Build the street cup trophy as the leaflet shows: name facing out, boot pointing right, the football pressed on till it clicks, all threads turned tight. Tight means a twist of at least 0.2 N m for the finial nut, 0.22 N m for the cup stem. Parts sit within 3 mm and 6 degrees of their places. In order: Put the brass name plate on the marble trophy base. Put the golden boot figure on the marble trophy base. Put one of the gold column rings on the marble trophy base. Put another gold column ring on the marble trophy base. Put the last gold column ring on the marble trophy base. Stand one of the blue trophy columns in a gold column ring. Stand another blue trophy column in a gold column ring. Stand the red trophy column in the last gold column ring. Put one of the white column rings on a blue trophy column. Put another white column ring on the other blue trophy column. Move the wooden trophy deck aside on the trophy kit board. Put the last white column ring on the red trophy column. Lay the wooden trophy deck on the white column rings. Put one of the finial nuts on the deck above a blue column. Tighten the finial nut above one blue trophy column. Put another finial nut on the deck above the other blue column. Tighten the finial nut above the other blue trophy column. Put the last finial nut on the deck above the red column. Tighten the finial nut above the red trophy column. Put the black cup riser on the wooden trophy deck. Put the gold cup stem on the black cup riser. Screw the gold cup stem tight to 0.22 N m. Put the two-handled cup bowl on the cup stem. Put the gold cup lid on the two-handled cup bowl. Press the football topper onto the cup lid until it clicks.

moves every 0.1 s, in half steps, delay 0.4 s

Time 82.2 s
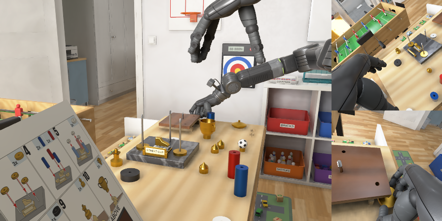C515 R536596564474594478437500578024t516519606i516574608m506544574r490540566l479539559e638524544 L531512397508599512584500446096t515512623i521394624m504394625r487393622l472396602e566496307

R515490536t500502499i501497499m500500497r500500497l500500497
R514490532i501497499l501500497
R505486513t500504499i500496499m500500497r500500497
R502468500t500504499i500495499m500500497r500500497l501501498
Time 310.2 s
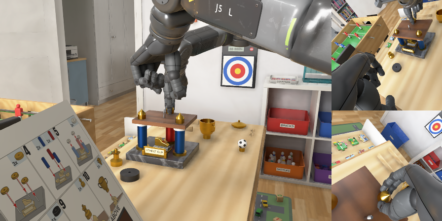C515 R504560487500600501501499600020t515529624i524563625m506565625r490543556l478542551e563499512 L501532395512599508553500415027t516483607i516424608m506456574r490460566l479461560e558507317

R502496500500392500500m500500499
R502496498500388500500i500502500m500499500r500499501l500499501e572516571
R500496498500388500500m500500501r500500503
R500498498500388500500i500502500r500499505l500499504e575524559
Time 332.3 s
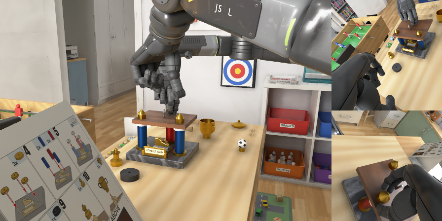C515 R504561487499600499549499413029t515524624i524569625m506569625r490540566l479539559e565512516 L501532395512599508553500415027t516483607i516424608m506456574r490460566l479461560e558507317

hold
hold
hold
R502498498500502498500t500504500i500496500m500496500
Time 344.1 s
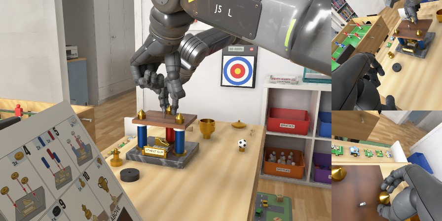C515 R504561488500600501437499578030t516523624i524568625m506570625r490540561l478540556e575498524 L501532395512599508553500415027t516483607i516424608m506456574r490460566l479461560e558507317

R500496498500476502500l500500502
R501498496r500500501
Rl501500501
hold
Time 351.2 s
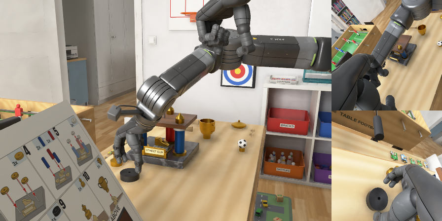C515 R477584435501600500437500577062t515508624i524585625m506585625r490540566l479539559e545513471 L531512397512599507554500416027t516483607i516424608m506456574r490460566l479461560e566495307

hold
hold
Rt500503500i500497500m500497500
Rt500505500i500495500m500495500
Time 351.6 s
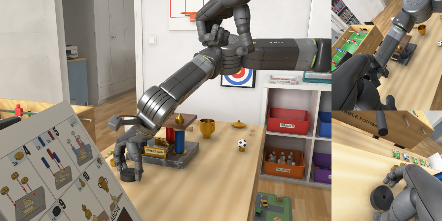C515 R477591435500600500437500577062t515508624i524585625m506585625r490540566l479539559e545516470 L531512397512599507554500416027t516483607i516424608m506456574r490460566l479461560e566496307

hold
Rt500504500i500495500m500495500
Rt500504500i500495500m500495500
Rt500504500i500495500m500495500
Rt500504500i500495500m501495500
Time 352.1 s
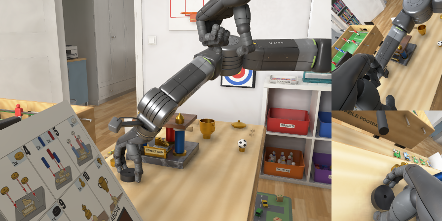C515 R477591435500600500437500577055t515511624i524582625m506582625r490540566l479539559e545516470 L531512397512599507554500416027t516483607i516424608m506456574r490460566l479461560e566496307

Rt500499500i500499500m501498500
Rt500508499i500497499m500497499
Rt501517497i499494499m500494498r500500497l500500497
Rt501524495i499490498m499491497l501500497
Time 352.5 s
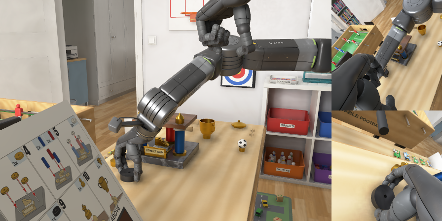C515 R477591435500600500437500577046t515514625i524576626m506576625r490540566l479539559e545516470 L531512397512599507554500416027t516483607i516424608m506456574r490460566l479461560e566496307

R502492500t502522496r500500497
R502484502t502522496i499488498m500488497r500500497l501501498
R502462502l500500498
R505442507500498500500r500500497l500500498e503464513
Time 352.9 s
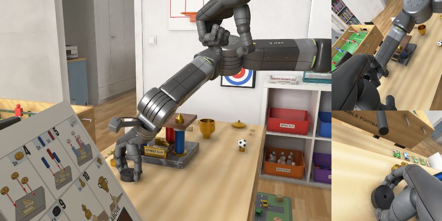C515 R477591435500600500437500577044t515516624i524576625m506575625r490540564l479539558e545516470 L531512397512599507554500416027t516483607i516424608m506456574r490460566l479461560e566496307

R512414519500494500500r500500497l500500498e508446537
R522398538500490500500e515432561
R533398556500486500500r500501498l500501498e527430584
R540406570500482500500
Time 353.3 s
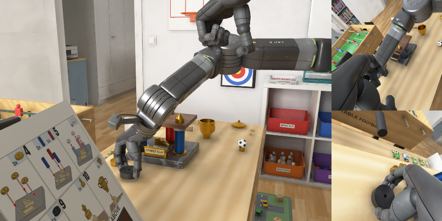C515 R477585435500600500436500577043t516517624i524575625m506575625r490540561l479540555e545513471 L531512397512599507554500416027t516483607i516424608m506456574r490460566l479461560e566495307

R546416582500478500500
R550424589498476498500r499501499l500501499 L502498500
R553434594498474498500
R555444594500472500500e578478611
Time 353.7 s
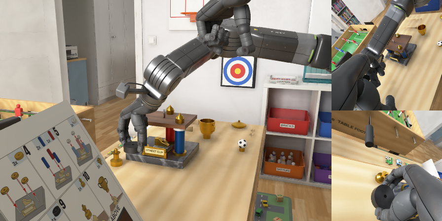C515 R482566445500600500430500571043t516517624i524575625m506575625r491540558l479540552e550499486 L531512397512599507554500416027t516483607i516424608m506456574r490460566l479461560e566496307

R555454594500472500500r500501499l500501499
R551464585500476500500
R538486562500482498500
R523504536500490498500
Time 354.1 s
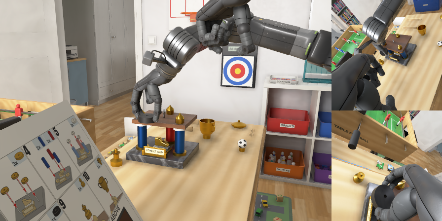C515 R492553462500600499419500558043t516517624i524575625m506575625r490541557l478541552e563493509 L531512397512599507554500416027t516483607i516424608m506456574r490460566l479461560e566496307

R510510512
hold
hold
hold
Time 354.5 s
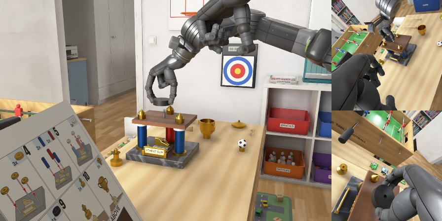C515 R499550475500600499412500547043t516517624i524575625m506575625r490542556l478542551e575495523 L531512397512599507554500416027t516483607i516424608m506456574r490460566l479461560e566496307

hold
R502504498502500502500
R503510497
R503512497502500502500
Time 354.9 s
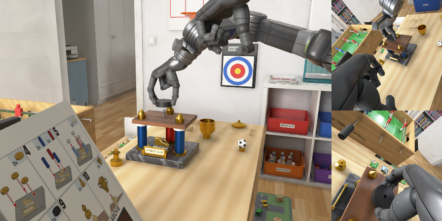C515 R500551476501600499412501547043t516517624i524575625m506575625r490542556l478542551e575495523 L531512397512599507554500416027t516483607i516424608m506456574r490460566l479461560e566496307

R503508497
R503506497
R502504498
R502504498
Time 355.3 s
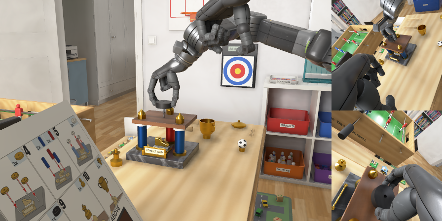C515 R500553476500600500412500547043t516517624i524575625m506575625r490542556l478542551e575496523 L531512397512599507554500416027t516483607i516424608m506456574r490460566l479461560e566496307

R502504498
R502504498
hold
hold
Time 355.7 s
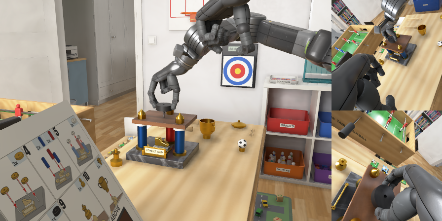C515 R500554475499600500412499547043t516517624i524575625m506575625r490542556l478542551e575496523 L531512397512599507554500416027t516483607i516424608m506456574r490460566l479461560e566496307

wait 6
R503516497
R501532496e493508496
R503532497e495506497
R500518498
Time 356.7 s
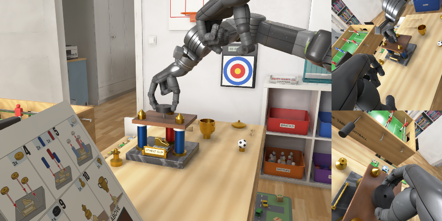C515 R500555475499600500412499547043t516517624i524575625m506575625r490542556l478542551e575497523 L531512397512599507554500416027t516483607i516424608m506456574r490460566l479461560e566496307

R500504498
hold
R502496498
hold
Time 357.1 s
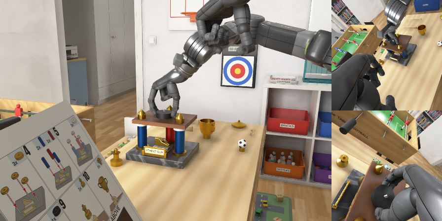C515 R500561475500600500412499547043t515516624i524575625m506575625r490542556l478542551e574498523 L531512397512599507554500416027t516483607i516424608m506456574r490460566l479461560e566496307

Rt503523495m499489497r500501499
Rt502512499i499494500m500494499r500501500
Rt499500500i500499500m501500500r500499500
Rt499499500i500501500m501501500r500499500
Rt500499500i500502500m500502500
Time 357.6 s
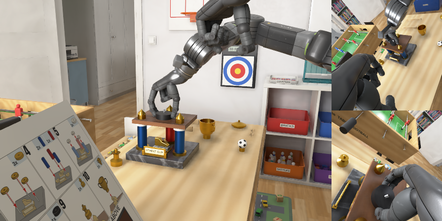C515 R500561475499600500412499547043t516516624i524575625m506575625r490542556l478542551e574498523 L531512397512599507554500416027t516483607i516424608m506456574r490460566l479461560e566496307

Rt500499500i500502500m500502500
Rt501498500i500503500m500503500
Rt500494500i500507500m500507500r500499502l500498503
Rt500495500r500499506l500499503
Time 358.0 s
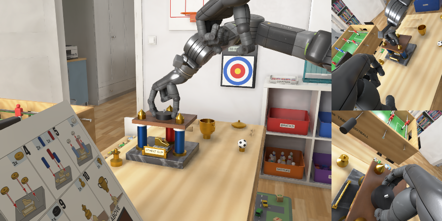C515 R500561475499600500412499547048t515514624i524577626m507577625r490542556l478542551e574498523 L531512397512599507554500416027t516483607i516424608m506456574r490460566l479461560e566496307

Rr500499505l500499504
Rt500499500l501498504
Rr500501504l501498504
R502496498l501499504
Rl500500502
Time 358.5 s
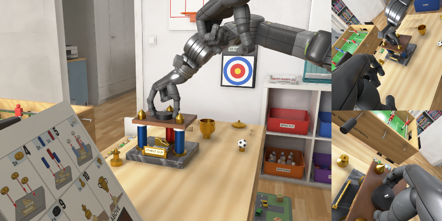C515 R500561475499600500412499547059t515509625i524583626m507583625r490540560l478541553e574498523 L531512397512599507554500416027t516483607i516424608m506456574r490460566l479461560e566496307

Rr500500502l500500502
R502496498
R502494498r500499501
R502482498
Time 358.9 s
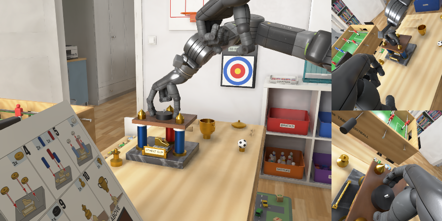C515 R500561475499600500412499547060t515509624i524584626m507584625r490541564l479539558e574498523 L531512397512599507554500416027t516483607i516424608m506456574r490460566l479461560e566496307

R502466498
R495454495500498500500
R484452490502494500500
R464460478500484500500
R438474464500474500500
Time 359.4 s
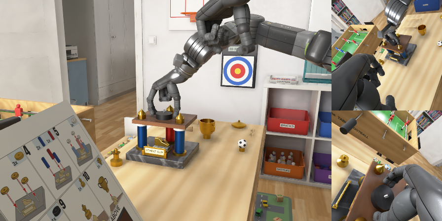C515 R500559475499600500412499547060t515509624i524584626m507584625r490540566l479539560e574497523 L531512397512599507554500416027t516483607i516424608m506456574r490460566l479461560e566496307

R420494454500468500500e455498453
R409510447500464500500e449506444
R411528448500466500500e447516441
R415546451500466502500
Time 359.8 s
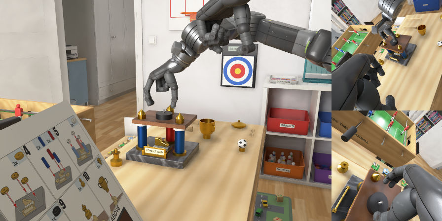C515 R493551471500600500408500538060t515509624i524584626m507584625r490540566l479539560e571495519 L531512397512599507554500416027t516483607i516424608m506456574r490460566l479461560e566496307

R424562457500470502500
R434578463500474502500
R453588471500480502500
R471598481500488502500e474554468
